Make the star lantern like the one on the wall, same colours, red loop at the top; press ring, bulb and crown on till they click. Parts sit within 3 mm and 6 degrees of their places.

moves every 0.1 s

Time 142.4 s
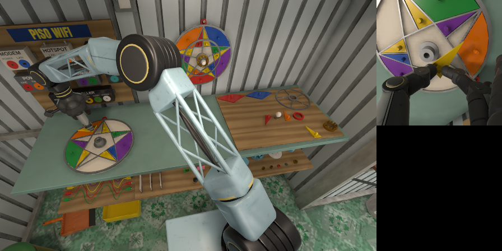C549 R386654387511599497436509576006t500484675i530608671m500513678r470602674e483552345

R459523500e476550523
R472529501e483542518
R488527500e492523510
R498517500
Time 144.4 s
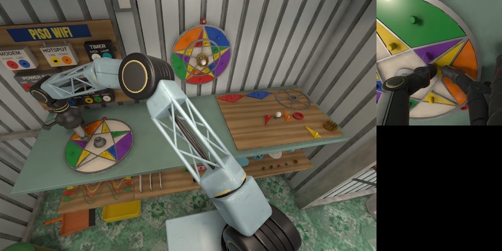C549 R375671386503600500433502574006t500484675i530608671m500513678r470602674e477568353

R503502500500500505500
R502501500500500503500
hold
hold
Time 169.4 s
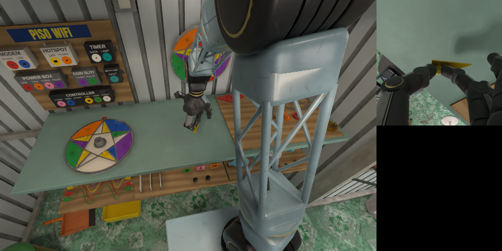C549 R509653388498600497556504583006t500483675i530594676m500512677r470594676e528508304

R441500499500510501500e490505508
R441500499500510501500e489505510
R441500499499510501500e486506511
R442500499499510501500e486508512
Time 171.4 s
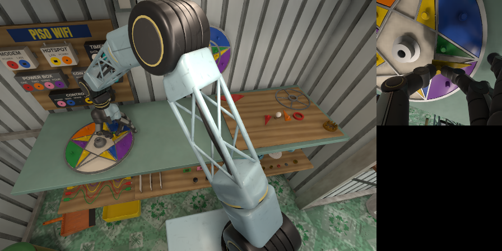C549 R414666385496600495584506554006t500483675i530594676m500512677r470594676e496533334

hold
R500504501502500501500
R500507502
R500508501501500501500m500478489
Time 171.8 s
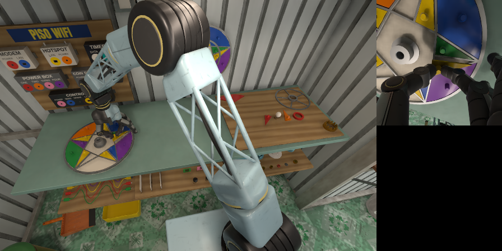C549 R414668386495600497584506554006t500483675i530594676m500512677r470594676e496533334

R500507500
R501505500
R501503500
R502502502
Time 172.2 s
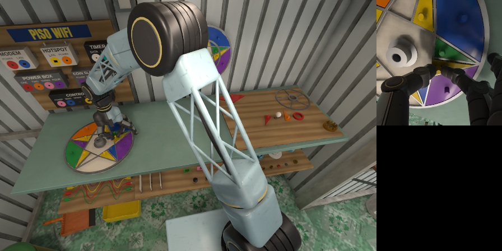C549 R414670386495600497584506554006t500483675i530594676m500512677r470594676e496534334

R503501503501500500500
R502501502502500498500
R500502500503500497500e497502500
R498503499503500497500
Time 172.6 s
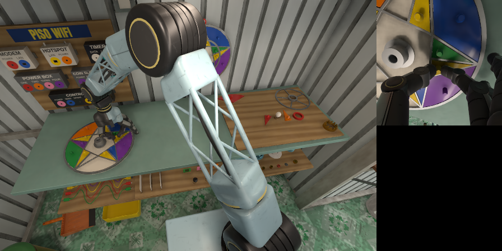C549 R415671387497600500584503555006t500483675i530594676m500512677r470594676e495534334

R499502499503500497500e496502500
hold
R500501500
hold
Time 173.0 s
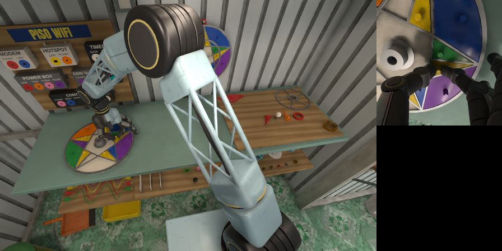C549 R415672386500600502584499555006t500483675i530594676m500512677r470594676e494535334

hold
Rt500511496m500483492
R500501500t500504499m500494498
Rt500499500m500501500
R500500500
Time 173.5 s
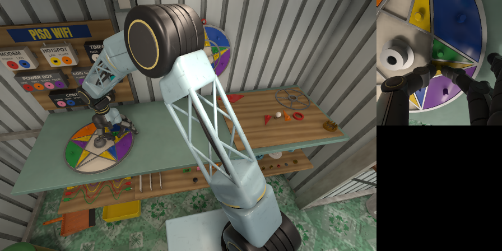C549 R415672387499600502584499555008t500482676i530594676m500514678r470594676e494535334

Rt500499500
R500499500t500499500m500500499
R500498500t500496500i500502499m500503500r500502499
R500496500t500492500i500511494m500508500r500511495
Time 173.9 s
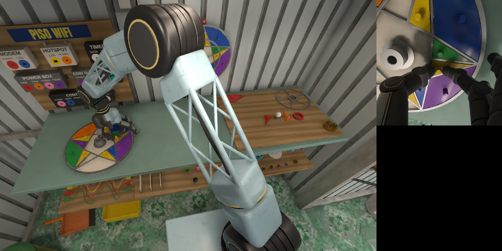C549 R415671386500600502584499555013t500480676i530595676m500516677r470595676e494535334

R501489500t500489500i500517491m500511500r500520489
R502480500t500493500i500522487m500509500
R508467501i500517489r500515490
R517460503500499499500i500512491r500511492
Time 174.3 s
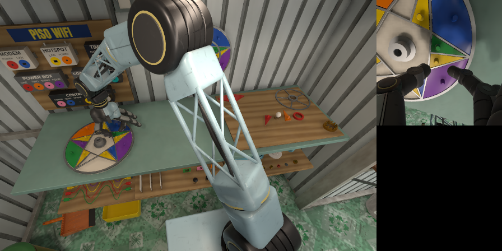C549 R417661387500600502584499555031t500472676i530618662m500526678r470616664e498531331

R535467505500497499500i500507494r500510493
R552480508499495500500i500505496r500506495
R562491510499492500500r500504497e541481494
R563497510500489500500e539484495
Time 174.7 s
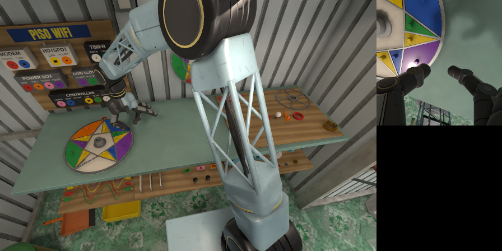C549 R439653390499600502578499562031t500472676i530625657m500526678r470624657e512522327

R562500510500486499500e536486495
R563500509499483499500
R563500510499482499500
R563499510499481499500
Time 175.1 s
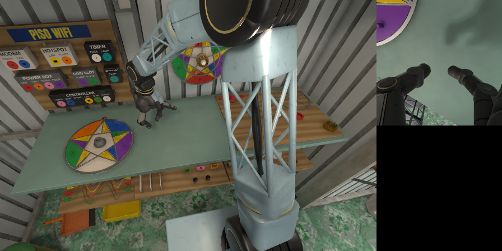C549 R466653394499600502560499580031t500472676i530625657m500526678r470625657e527516324

R563499510500481499500
R563500510500481499500
R562500509499481499500
R562500510499481499500
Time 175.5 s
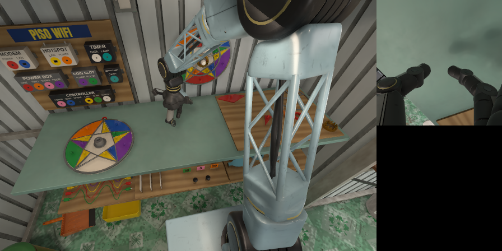C549 R494653398499600501534499594031t500472676i530625657m500526678r470625657e540513320

R563500510500481500500
R563500510500481500500
R563500510500481499500e526499496
R562500510500481499500e526500497
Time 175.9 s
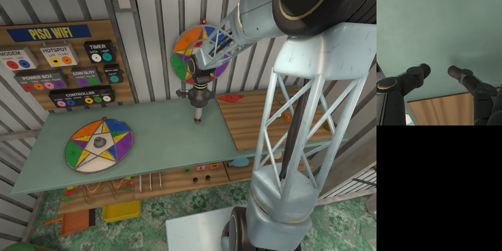C549 R521653403499600501506499600031t500472676i530625657m500526678r470625657e551511317

R561499509500481499500
R560500509500481499500e514500498
R560500510500481499500e508500500
R561500510500481499500e506501502
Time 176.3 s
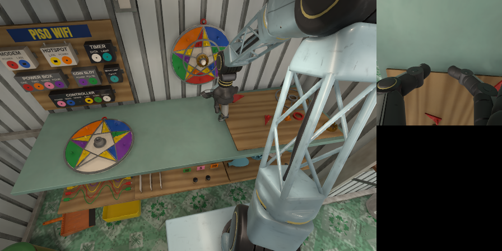C549 R547653407499600501478499597031t500472676i530625657m500526678r470625657e559511317

R563500510499481499500e504502505
R563500510499481499500e504504507
R562500510500481499500e506505509
R563501509500481500500e508506511
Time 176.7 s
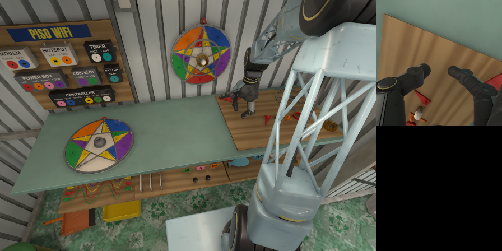C549 R574653411499600500451500587031t500472676i530625657m500526678r470625657e561513320

R563500510500481500500e509507514
R562500511500481499500e510509516
R562500510500482499500e510510518
R562501510500483499500e509512520
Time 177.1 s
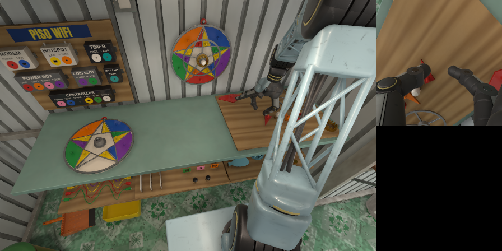C549 R602653415499600499429500570031t500472676i530625657m500526678r470625657e566517326

R563501510500485499500e509514522
R562501510500487499500e510516524
R562501509501490499500e511518526
R562504509501494499500e512521528
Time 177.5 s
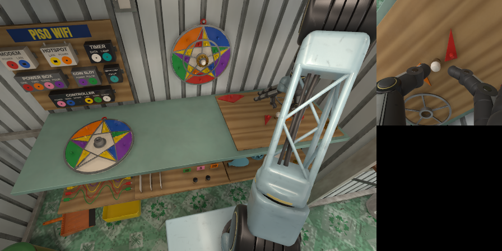C549 R629653419499600500418500557031t500472676i530625657m500526678r470625657e571524337

R555511508500497500500e513524529
R546520507500498499500e511526530
R527524504e506520523
R509522502e502512513
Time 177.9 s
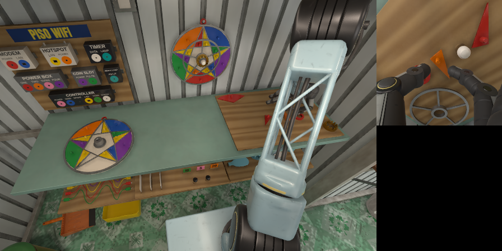C549 R645661421499600499416500554031t500472676i530625657m500526678r470625657e576534348

R500513500e500505505
Re499501501
hold
R500500500
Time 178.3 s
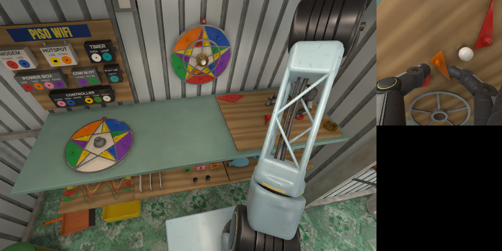C549 R645663421500600499416500555031t500472676i530625657m500526678r470625657e576535350

R500501500t500501500
R500505499t500505500m500496500
R500510498501500500500
R501514498t500505500
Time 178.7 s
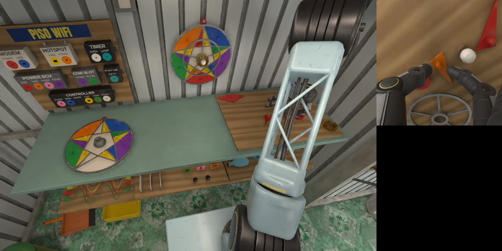C549 R645667421500600500416500555024t500476676i530625657m500523678r470625657e577536351

R500514498t500505500m500496500e499506508
R499511500t500505500m500496500e497506508
R499506501t500505500m500496500e499503504
R501502499t500505500m500496500e501501501
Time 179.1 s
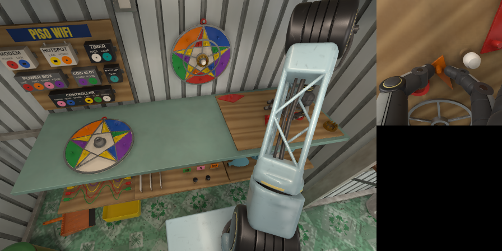C549 R645670421500600500416500555015t500481676i530625657m500519678r470625657e576538353

Rt500505500m500496500e500501501
Rt500502500
Rt500499500m500496501
Rt500503499m500497499
Rt500509496i500497503m500489495r500497503
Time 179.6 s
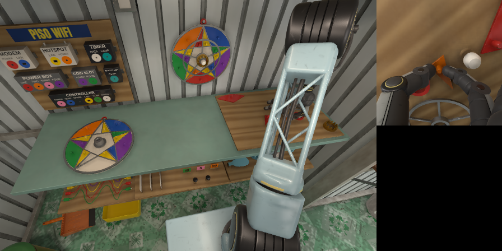C549 R645670421500600500416500555010t500482676i530625657m500515678r470625657e576537353

Rt500515494i500493506m500481491r500493506
Rt500516493i500491507m500480490r500492507
R500499501i500492506m500481491r500492506
R500491501i500492506m500482492r500492506
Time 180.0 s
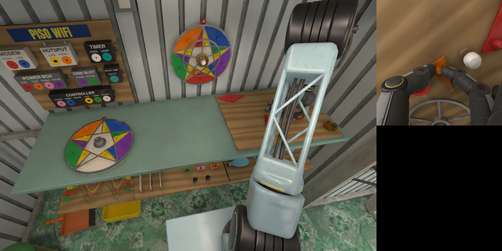C549 R645670421500600500416500555006t500483676i530615665m500513675r470615665e576538353

R499481500i500492505m500483493r500492506
R492468498i500492505r500492505
R482460496500499501500i500492505r500493504
R465466491500497500500i500492505r500496502
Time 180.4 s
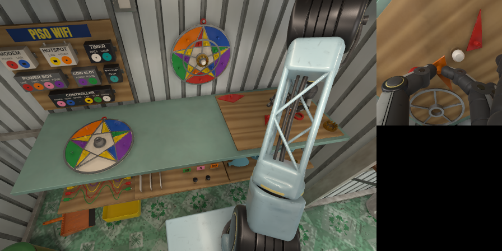C549 R640656420500600501416499554006t500484675i530605671m500513676r470606671e573531347

R451480488500495500500i500492505r500494503
R442492486500492500500r500493504e470478476
R442497486500490500500
R441499486500488500500i500499500r500495502
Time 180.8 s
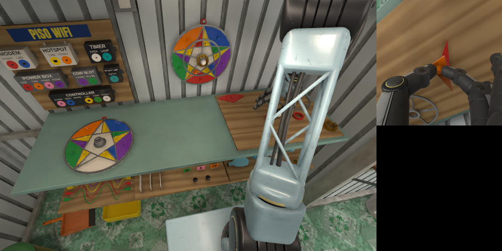C549 R616653414500600502409500543006t500484675i530599675m500513676r470599675e561521335

R441499486500485500500
R441500486500482500500
R442499486500481500500i500498501r500497501
R441499486500480500500
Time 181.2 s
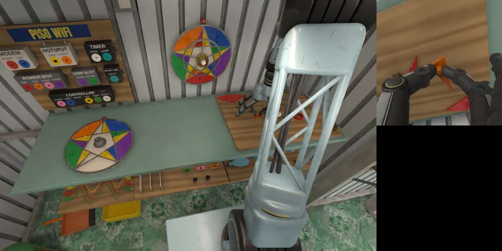C549 R590653408501600502401500517006t500484675i530597675m500513676r470595676e553514324

R441500486500479500500
R442500485500479500500
R442500485500480500500e485492481
R441499486500480500500
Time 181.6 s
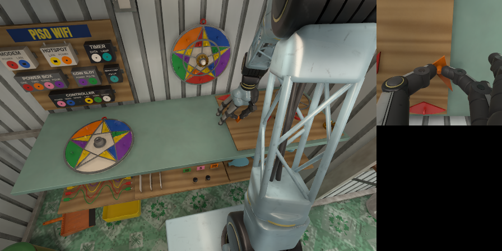C549 R564653402501600503401502486006t500484675i530596676m500513676r470594676e547510314

R441500486500479500500
R442500486500479500500
R442499486500479500500
R441500486500480500500
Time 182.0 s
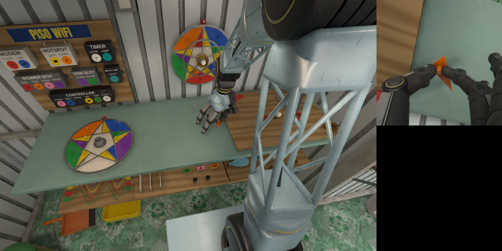C549 R539653396501600504410503456006t500484675i530596676m500513676r470594676e542508307

R442500486500480500500
R442500486500480500500
R442499486501479500500
R441500486501479500500
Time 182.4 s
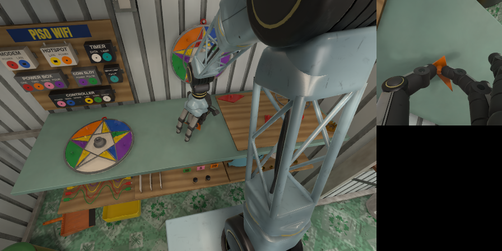C549 R514653390501600505428505431006t500484675i530596676m500513676r470594676e538507304

R441500486500479499500t500516493i500499500m500484494
R441500486500480499500
R442500486500480499500
R442500485500479500500e482504502
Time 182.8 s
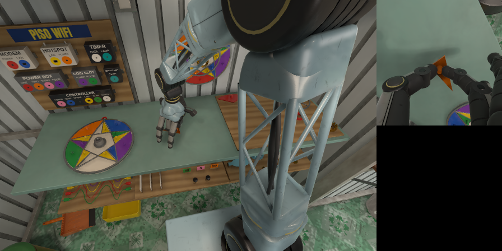C549 R488653384502600506453506412006t500485675i530595676m500514676r470594676e531508304

R441500486500479500500
R441500486500480499500
R442499487501480499500
R442500486500479499500
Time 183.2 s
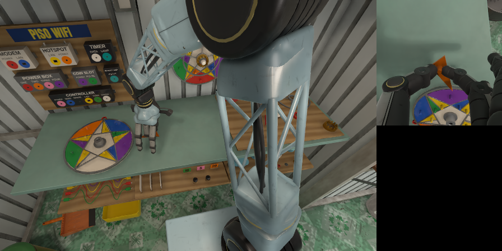C549 R463653378503600507482507402006t500485675i530595676m500514676r470594676e523510306

R441500485500479499500
R441501486500480499500
R442500486500480499500e479511515
R442500486500482500500e481513519
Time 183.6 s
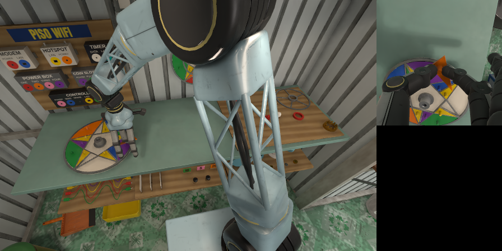C549 R437653372503600508513507401006t500485675i530595676m500514676r470594676e513515312

R442500486500484500500e480516520
R441500486501486499500e478518522
R441500486501488500500e476521524
R442502486500491500500e476524527
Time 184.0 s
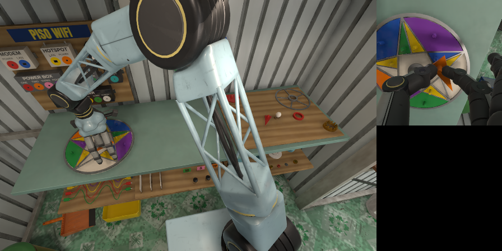C549 R412653366503600509532507406006t500485675i530595676m500514676r470594676e503523321

R443505486500494500500e475529529
R450515488500497501500e474532529
R460526491500498501500e475533527
R477528495e483526522
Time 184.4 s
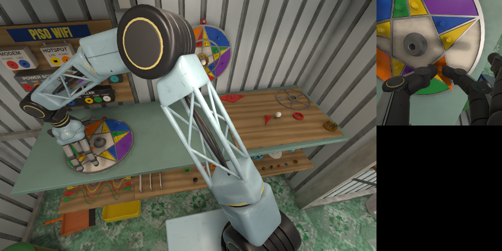C549 R392661361503600509537507407006t500485675i530595676m500514676r470594676e491536334

R492525498e492516514
R501514500
R501506500
hold
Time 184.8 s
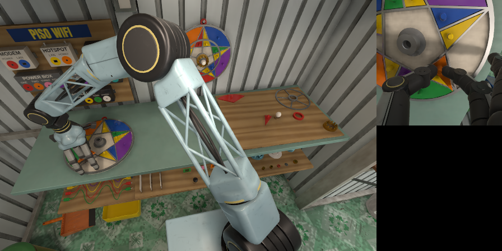C549 R391666361503600509537507407006t500485675i530595676m500514676r470594676e489541338

R501499500
hold
hold
R501504499502498501500
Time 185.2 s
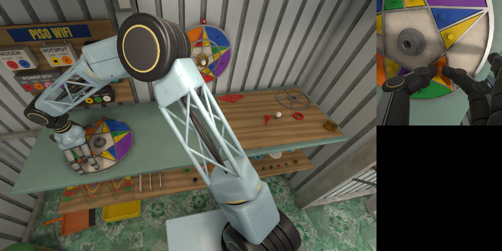C549 R391666361502600509537508407006t500485675i530595676m500514676r470594676e489541337

R501508499503496501500
R501508499
R501507500501499500500
R500505500
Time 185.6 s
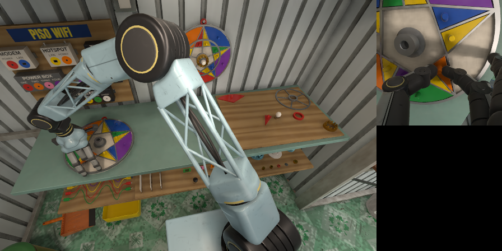C549 R391669361501599512540511409006t500485675i530595676m500514676r470594676e488541337

R499503499
R499502498
R498501497e501504506
R498501498498500501500e504505510
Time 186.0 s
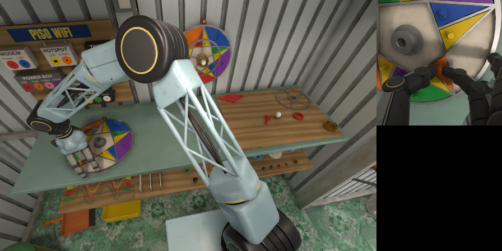C549 R391670360501599512540510409006t500485675i530595676m500514676r470594676e488542338

R500502502495500502500
R501502502494500502500
R501502503495500502500
R501502501497500502500
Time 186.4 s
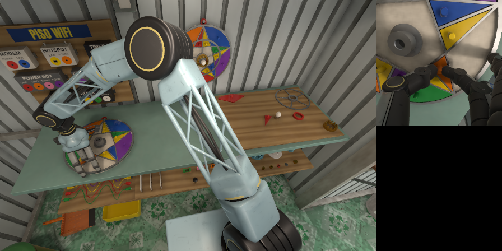C549 R391672361499600505540505408006t500485675i530595676m500514677r470594676e490544342

hold
hold
R500499500
Rt500511495m500487495
R500500500t500504499m500495499
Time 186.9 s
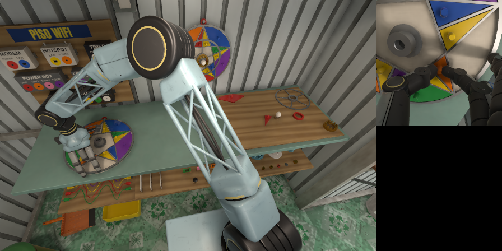C549 R391672360498600504540505408006t500485675i530595676m500514677r470594676e491544343

R500501500t500499500m500501500
hold
R500499500t500499499
Rm500500499
R501498500t500497500m500502500
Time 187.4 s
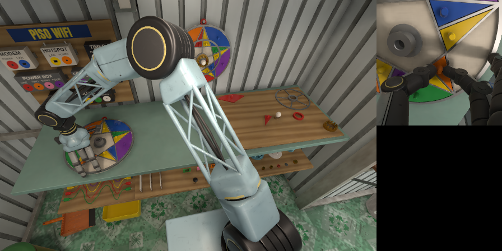C549 R391672361498600504540505408010t500483675i530595676m500516677r470594676e491544343

R501498500t500491500i500510495m500508500r500510495
R500496500t500489501i500518490m500511501r500517491
R500489500i500519489m500508501r500517491
R501479500i500516489m500503501r500516489
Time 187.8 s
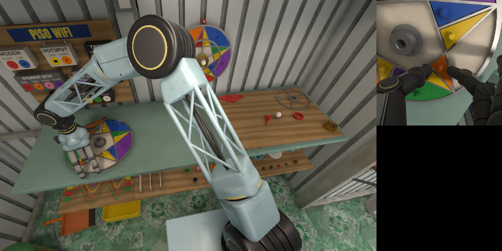C549 R391669360498600504540505408028t500474676i530611668m500526677r470609669e492543343

R506467503t500498500i500512490r500514489
R514461508i500509493r500511491
R529467517500502500500i500506495
R541480524500504500500r500504497
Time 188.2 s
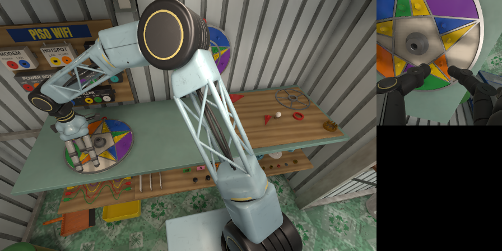C549 R397655364497600505539505408031t500472676i530624658m500526678r470623658e501535340

R548491529499505500500
R550497529499506500500
R550500529500508500500
R549500528500510500500
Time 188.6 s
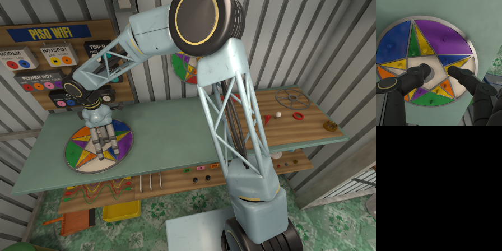C549 R418653376497600504530505405031t500472676i530624657m500526678r470625657e516528339

R549500528500511500500
R550500529500511500500
R550500529500511501500
R550499529499511501500
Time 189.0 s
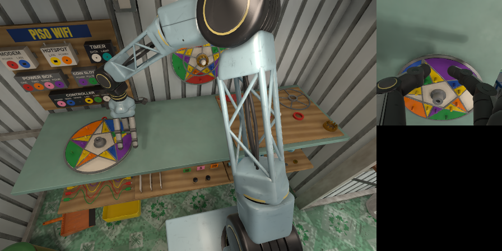C549 R440653389497600505514506401031t500472676i530624657m500526678r470625657e529524337

R549500529499511500500
R549500529500511500500
R549500528500511501500
R550500529500512501500
